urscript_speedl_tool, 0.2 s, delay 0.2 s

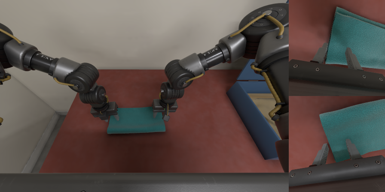R 84 543 291, -12 99 0, -99 -12 -7, 49. L -172 544 271, 12 99 1, 99 -12 7, 50. Base. Head 0 52. Camera 579, 0 79 62, 100 0 0

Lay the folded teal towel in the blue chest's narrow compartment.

speedl(in_tool([0.000, -0.003, 0.004, 0.00, 0.00, 0.00]), a=5) # right
rq_move(142) # right
speedl(in_tool([0.000, 0.001, 0.004, 0.00, 0.00, 0.00]), a=5) # left
rq_move(140) # left
set_base([0.000, 0.000, 0.00])
set_head([0.00, 0.00])
